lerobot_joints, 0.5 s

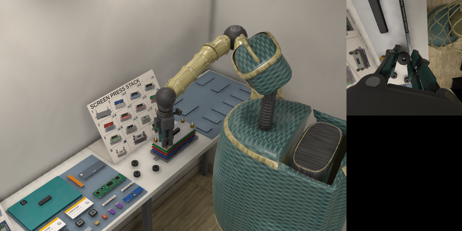R joints 109 47 69 134 95 77 -149, 519 -122 108, -1 0 -100, -80 61 0, 29. Torso joints 645. Base. Camera -268 1083 1306, 43 -68 -59, -85 -53 1
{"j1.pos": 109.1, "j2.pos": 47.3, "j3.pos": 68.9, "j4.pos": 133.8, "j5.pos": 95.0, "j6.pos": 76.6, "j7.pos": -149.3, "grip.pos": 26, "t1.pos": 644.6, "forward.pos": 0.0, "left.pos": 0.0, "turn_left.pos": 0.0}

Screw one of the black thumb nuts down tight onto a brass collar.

{"j1.pos": 109.4, "j2.pos": 47.2, "j3.pos": 68.2, "j4.pos": 133.7, "j5.pos": 95.0, "j6.pos": 76.0, "j7.pos": -136.3, "grip.pos": 16, "t1.pos": 644.3, "forward.pos": 0.0, "left.pos": 0.0, "turn_left.pos": 0.0}
